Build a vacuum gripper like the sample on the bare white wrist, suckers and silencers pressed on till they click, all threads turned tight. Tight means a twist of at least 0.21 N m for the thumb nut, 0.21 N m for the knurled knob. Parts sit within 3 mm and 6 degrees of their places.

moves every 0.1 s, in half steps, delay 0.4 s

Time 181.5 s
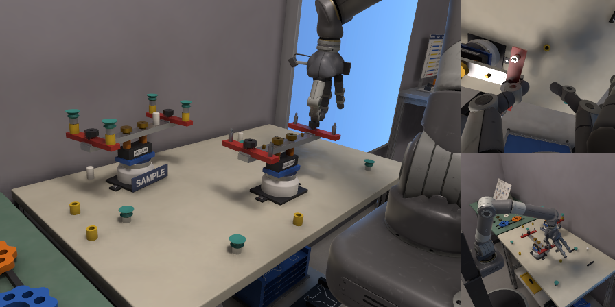C520 R568562510500600500548500588037t500472674i530624657m500533678r470624657e604463422

R493502471t500491502
R485502474t500490502
R478500476t500489502
R472500482t500490502e496498493
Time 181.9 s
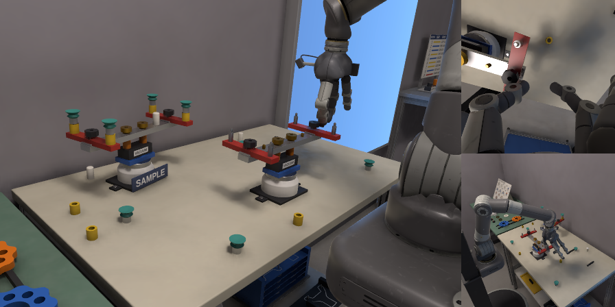C520 R571562505500600501548500588038t500471674i530624657m500533678r470624657e603461416

R465500489t500491502
R468500499
R473500503t500499500
Rt500502500
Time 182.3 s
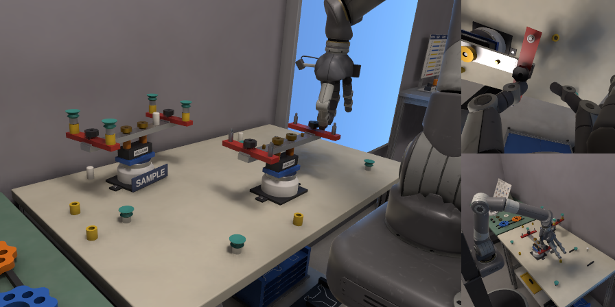C520 R568562500500600500547500588046t500463676i530624657m500533678r470624657e600459413

R496500500t500505499
R500500500t500506499
hold
hold
